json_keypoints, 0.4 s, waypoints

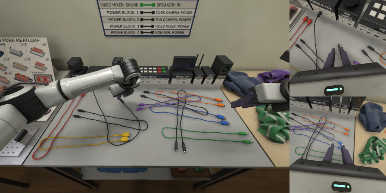R 450 -360 169, 50 0 -87, -1 -100 0, 30. L 584 136 72, 39 31 -87, 61 -79 -1, 23. Base. Head 1 45. Camera 151 1 504, 71 2 -71, 2 -100 0
{"right": {"points": [390.6, -359.3, 273.2, 450.6, -334.8, 169.1, 450.2, -385.0, 169.2]}, "left": {"points": [537.1, 99.0, 176.2, 597.4, 119.4, 72.3, 571.2, 153.1, 72.5]}, "base": [0.0, 0.0, 0.000], "head": [0.021, 0.784]}

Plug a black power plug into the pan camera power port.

{"right": {"points": [390.7, -359.2, 273.4, 450.6, -334.5, 169.3, 450.3, -384.8, 169.3]}, "left": {"points": [535.2, 87.0, 159.7, 594.9, 107.8, 55.4, 568.1, 141.1, 55.5]}}
